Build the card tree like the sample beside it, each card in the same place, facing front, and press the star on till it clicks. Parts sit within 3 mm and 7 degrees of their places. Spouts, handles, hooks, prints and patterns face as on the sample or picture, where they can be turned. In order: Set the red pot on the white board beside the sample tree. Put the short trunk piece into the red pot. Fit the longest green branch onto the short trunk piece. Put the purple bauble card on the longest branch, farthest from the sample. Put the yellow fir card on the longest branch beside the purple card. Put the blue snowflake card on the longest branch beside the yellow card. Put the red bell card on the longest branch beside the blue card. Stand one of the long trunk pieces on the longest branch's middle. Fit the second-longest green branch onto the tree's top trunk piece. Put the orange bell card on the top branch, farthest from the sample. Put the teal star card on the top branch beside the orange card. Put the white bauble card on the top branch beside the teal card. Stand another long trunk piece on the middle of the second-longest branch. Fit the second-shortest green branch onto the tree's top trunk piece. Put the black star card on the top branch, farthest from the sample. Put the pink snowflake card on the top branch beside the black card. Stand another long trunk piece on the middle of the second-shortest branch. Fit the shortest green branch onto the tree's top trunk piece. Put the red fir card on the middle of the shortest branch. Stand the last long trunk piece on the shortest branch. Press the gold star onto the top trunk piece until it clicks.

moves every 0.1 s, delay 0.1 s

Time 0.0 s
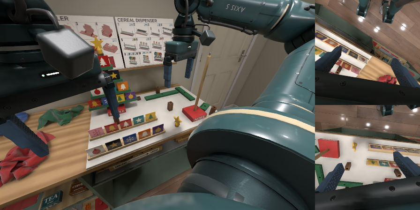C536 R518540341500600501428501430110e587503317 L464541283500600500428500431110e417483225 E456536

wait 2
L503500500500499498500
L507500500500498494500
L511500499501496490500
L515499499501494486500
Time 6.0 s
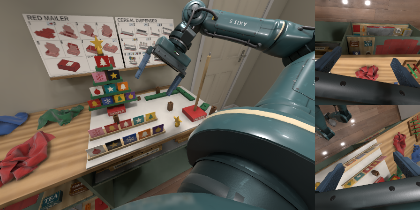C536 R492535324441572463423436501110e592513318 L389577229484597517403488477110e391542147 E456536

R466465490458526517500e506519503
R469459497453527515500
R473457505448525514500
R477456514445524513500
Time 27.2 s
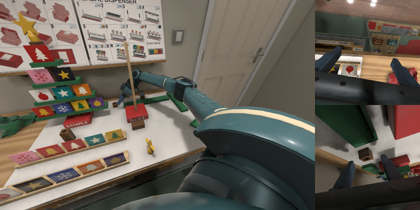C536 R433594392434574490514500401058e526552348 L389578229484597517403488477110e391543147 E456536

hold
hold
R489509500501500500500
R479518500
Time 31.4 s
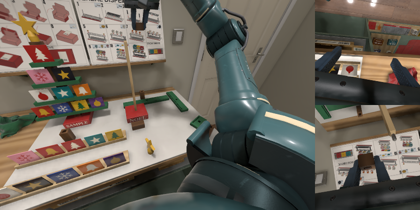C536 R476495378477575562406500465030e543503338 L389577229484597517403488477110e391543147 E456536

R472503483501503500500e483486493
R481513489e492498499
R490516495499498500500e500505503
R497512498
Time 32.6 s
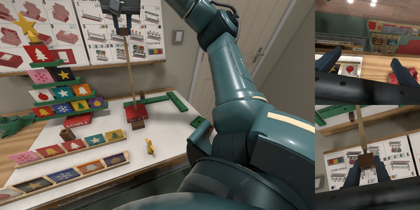C536 R466503372478574563406499467030e541503339 L389578229484597517403488477110e391543147 E456536

R501507499
R500505500
R500501500
hold
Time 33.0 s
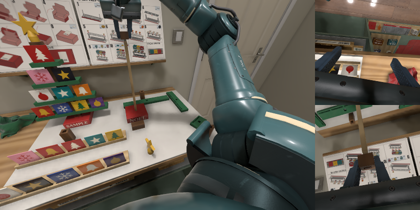C536 R466505372477574563406499467030e541505339 L389578229484597517403488477110e391543147 E456536

hold
hold
R500506500
R500514500
R500522501
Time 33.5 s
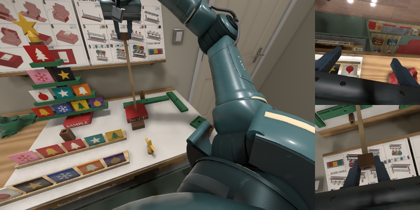C536 R466506371477574563406499467030e542505340 L389578229484597517403488477110e391543147 E456536

R500527500
R500536500
R500543500e512517506
R500547500500501500500e512517505
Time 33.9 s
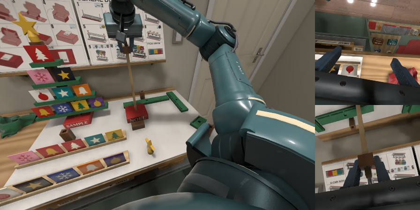C536 R465522372477574563406499467030e546512343 L389578229484597517403488477110e391543147 E456536

R500546500e510518505
R500547500500500500500e509519505
R500547500e508517504
R500547500
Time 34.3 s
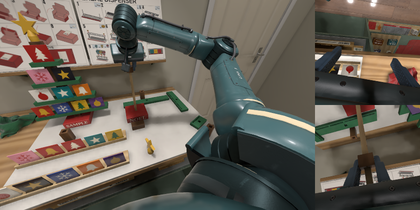C536 R465542372477574563406499467030e550520345 L389577229484597517403488477110e391543147 E456536

R500546500
R500546500
R500547500
R500547500
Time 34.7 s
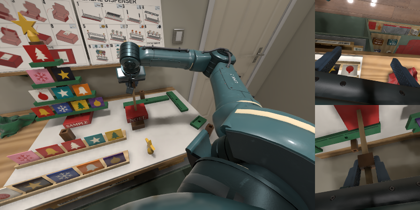C536 R465562372477574563406499467030e552528346 L389577229484597517403488477110e391543147 E456536

R501547500e500514502
R501546500501500500500e500514502
R500545500e496513502
R500542500
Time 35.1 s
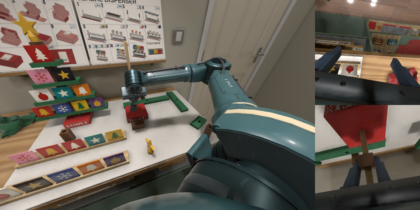C536 R465582372477574563406499467030e552534347 L389577229484597517403488477110e391543147 E456536

R500535500
R500525500
R500515500
R500507500
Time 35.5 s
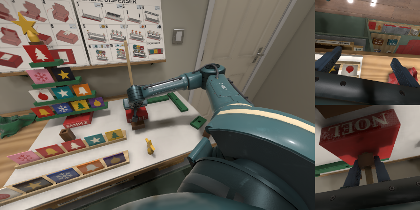C536 R465593372477574563406499467030e551538348 L389577229484597517403488477110e391543147 E456536

hold
hold
hold
R500500499500500500512
hold
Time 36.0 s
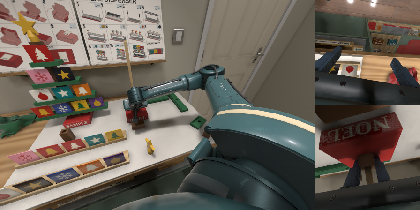C536 R465594372477574563406499467030e550539348 L389577229484597517403488477110e391543147 E456536

hold
hold
R502494495
R505483487
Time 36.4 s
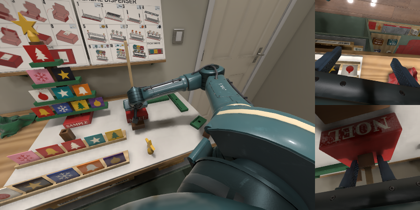C536 R465594372477574563406499467042e550539348 L389577229484597517403488477110e391543147 E456536

R508471479500498500530
R510463475500493500500
R514459479500488500500
R518456489500484500500e541490486
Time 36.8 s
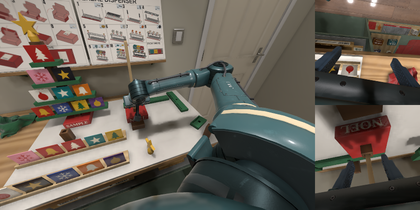C536 R469581363473574562408499460064e555536347 L389578229484597517403488477110e391543147 E456536

R521456499500482500500e547493481
R523457506500481500500
R524462514500481500500
R523467522501482501500
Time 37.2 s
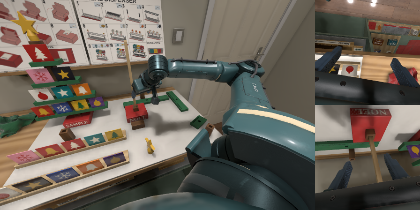C536 R479561364456574551424500435072e578534337 L389577229484597517403488477110e391543147 E456536

R520475528501482501500
R518483532500482500500
R517493535500482500500
R515502535500482499500
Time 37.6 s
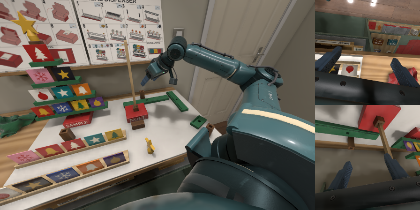C536 R487553377443573538444499417072e585538332 L389577229484597517403488477110e391543147 E456536

R514511534500482498500
R512518533499482498500
R511525532499482498500
R509529530500482499500
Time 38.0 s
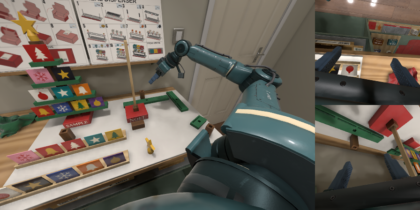C536 R493560391437575521467499406072e583538334 L389577229484597517403488477110e391543147 E456536

R507531528501482501500
R505533526501482502500
R503535523502481503500e476501515
R500536520501481503500e469502517
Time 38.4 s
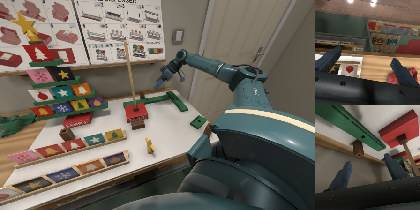C536 R494574403432573504494499400072e575539339 L389577229484597517403488477110e391543147 E456536

R496536516501482503500
R491536512501482503500
R488533506500483503500
R486527501500486502500
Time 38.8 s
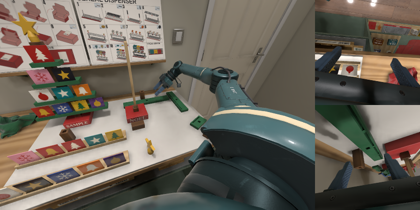C536 R492588408430571487518500402072e562542345 L389578229484597517403488477110e391543147 E456536

R487519498500490501500
R490513497500493500500
R494509498500495500500
R497504499
